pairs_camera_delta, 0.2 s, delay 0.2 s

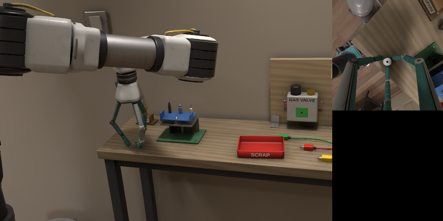R -94 100 1347, 10 92 37, 99 -8 -7, 35, tips 0 -24 199, 21 12 200, -21 12 200. Base. Camera 597, -10 -92 -37

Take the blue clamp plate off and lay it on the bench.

position x=-5 y=-62 z=-25 rotation rx=+0.7 ry=+1.2 rz=+0.9 grip=+45 thumb thumb_x=+0 thumb_y=-25 thumb_z=+0 index index_x=+21 index_y=+12 index_z=+0 middle middle_x=-21 middle_y=+12 middle_z=+0 | base forward=+0 left=+0 turn_left=+0.0
